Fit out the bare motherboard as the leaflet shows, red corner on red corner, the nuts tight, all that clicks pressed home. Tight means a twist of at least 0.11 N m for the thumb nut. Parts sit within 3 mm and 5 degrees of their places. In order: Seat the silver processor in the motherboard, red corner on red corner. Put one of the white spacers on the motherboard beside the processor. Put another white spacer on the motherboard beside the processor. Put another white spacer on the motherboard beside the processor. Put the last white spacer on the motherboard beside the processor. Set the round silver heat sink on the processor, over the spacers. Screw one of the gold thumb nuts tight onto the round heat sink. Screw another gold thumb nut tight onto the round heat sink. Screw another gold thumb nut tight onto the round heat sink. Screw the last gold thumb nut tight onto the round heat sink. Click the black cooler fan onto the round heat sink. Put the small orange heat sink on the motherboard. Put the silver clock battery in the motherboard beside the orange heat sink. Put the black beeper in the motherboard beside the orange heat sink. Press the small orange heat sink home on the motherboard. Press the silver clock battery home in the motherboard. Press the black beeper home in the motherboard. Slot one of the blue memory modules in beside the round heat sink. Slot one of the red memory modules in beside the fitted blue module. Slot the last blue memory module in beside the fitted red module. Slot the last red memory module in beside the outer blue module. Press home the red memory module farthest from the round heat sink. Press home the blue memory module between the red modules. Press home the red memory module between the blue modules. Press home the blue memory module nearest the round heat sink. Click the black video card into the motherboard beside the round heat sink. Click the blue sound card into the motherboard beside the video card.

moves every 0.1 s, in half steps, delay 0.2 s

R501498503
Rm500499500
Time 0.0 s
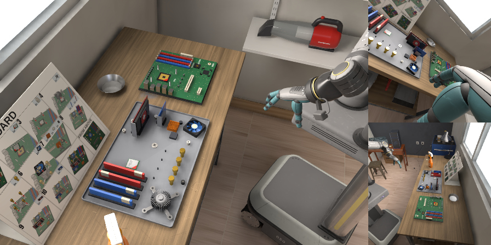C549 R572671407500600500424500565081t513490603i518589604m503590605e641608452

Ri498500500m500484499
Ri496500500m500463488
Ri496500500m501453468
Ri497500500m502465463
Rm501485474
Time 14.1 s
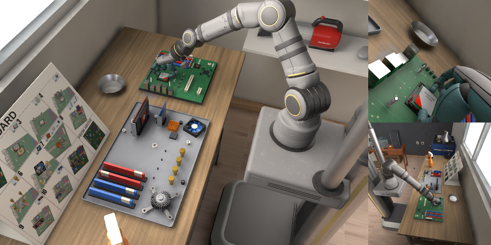C549 R487727505499600496404500527021t513515591i514560592m505538553e570635471

hold
Rt499503499i501494498
Rt500501500i501498500
Rt500499500i500501500
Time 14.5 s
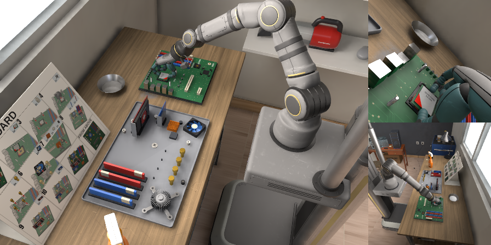C549 R487727505499600496404500527021t513515591i514560592m505538553e570635471

Ri500502500
Rt499497500i499503500
Rt499497500i499503500
Rt498495500i499508500m500500501
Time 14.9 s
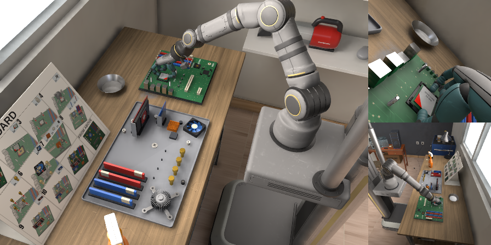C549 R487727505499600496404500527022t513515591i514561592m505538553e570635471

Rt499496500i499509499m500499505
Rt500498500i499506499m500498506
Rt501500499i500501499m500499506
Rm500500505
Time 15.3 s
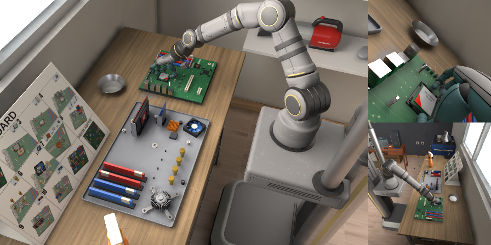C549 R487727505499600496404500527031t511510591i513570592m505537556e570635471

hold
R500496500i500499500
R500482500m500500501
R500468500
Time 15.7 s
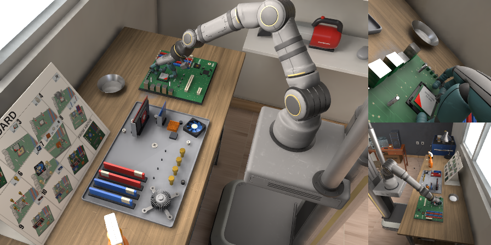C549 R487727505499600496404500527030t513510591i513569591m505536562e570635471

R500460500
R500460500
R500470500
hold
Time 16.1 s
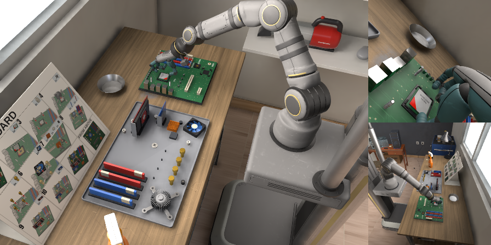C549 R487723505499600496404500527030t512510591i513569591m505536562e571634470

hold
hold
hold
hold
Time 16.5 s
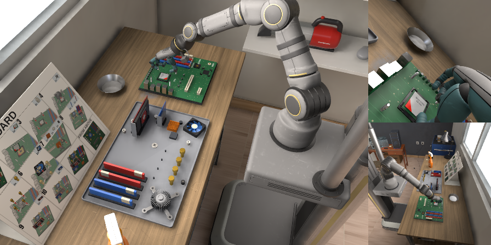C549 R487720504499600496404500527030t512510591i513569591m505536562e571632469

Rt501499503i500502504
Rt502494509i499509511
Rt502487512i500515512
Rt499482509i501514508
Rt499486504i501510502
hold
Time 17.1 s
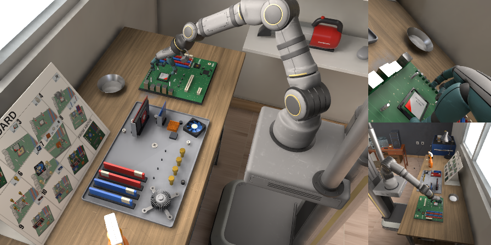C549 R487720504499600496404500527046t514501602i512583603m505536562e571632469

hold
hold
R509484485500490500500t499502501i500497501
R521470461500476500500t500508501i500492502
R542464422500452500500t500512501i500489501
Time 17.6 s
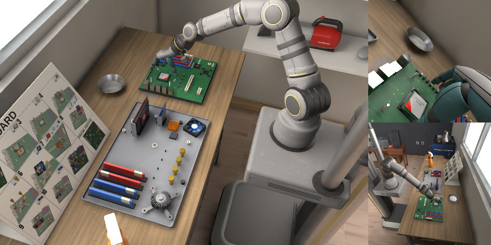C549 R487720504499600496404500527060t513490603i513589604m505536562e571632469

R562468384503430499500t500511501i500488501
R577478355503412499500t500509500i500489500
R586488337502400501500i500489500
R584494324502392501500t500503498i500490500
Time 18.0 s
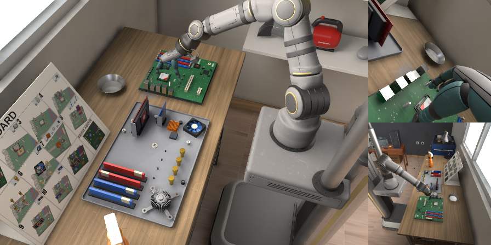C549 R493715493500600497400500503041t513502607i513576606m505536562e578628468

R575496319502386501500t500507500i500489500
R562498318502382501500t500511500i500489500
R546500320499380502500t500510500i500494500
R532502326499378502500t500510500i500496500
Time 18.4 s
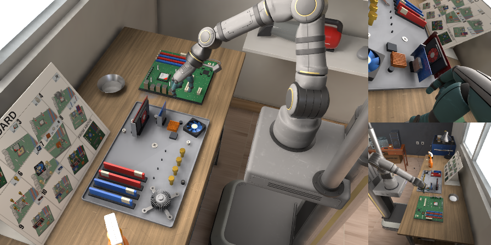C549 R505714467501600499413500450028t513509605i513562606m505536562e589625467

R518504334499382502500t500500499i500496499
R509516352499392502500t500504499i501492498m500500499
R503528374500408500500t500504500i500499500m500500501
R500540409500432500500
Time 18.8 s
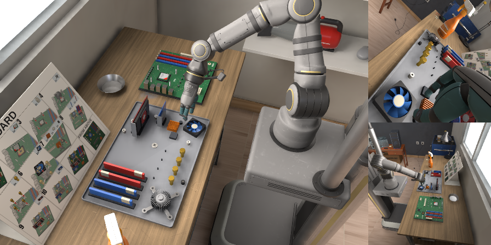C549 R510715441500600500458500409016t513517604i513556605m505536562e587627469

R501546440500456500500t499499500m500500501
R501536468t500504499i500496499m500500499
Rt500502500i500501500m500500499
R500508496500496500500
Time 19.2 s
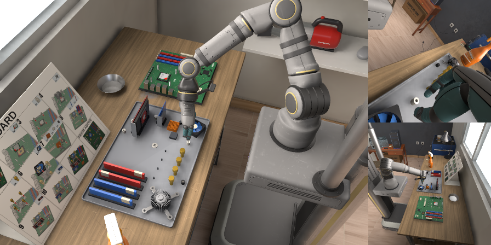C549 R510720427500600500493500400013t513520604i513555605m505536563e575632471

hold
hold
hold
R500514500
R498526499498500499500
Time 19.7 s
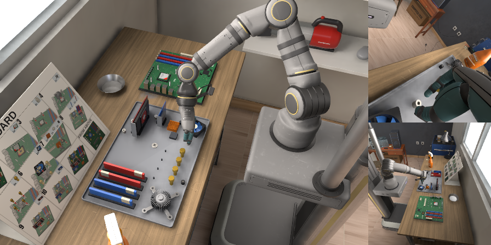C549 R511722426500600500496500400011t513523604i513556605m505536562e572634472

R498532499
R497526501
R499516502
hold
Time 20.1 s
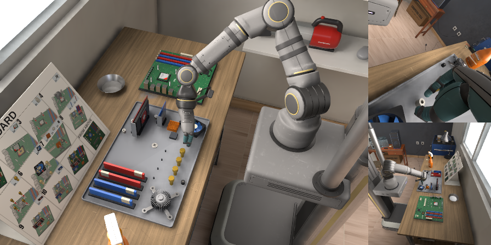C549 R510725426500600500496500400011t513523604i513556605m505536562e571636473

hold
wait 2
Rt500505500i500495500
hold
Ri500495500
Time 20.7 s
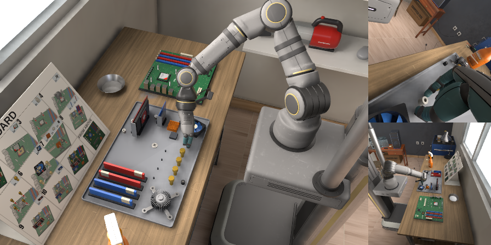C549 R510727426500600500496500400011t513523604i513556605m505536562e570637473

Rt499504500i500494500
Rt499504500i500495500
Rt499503500i500497500
Rt501504498i501495498
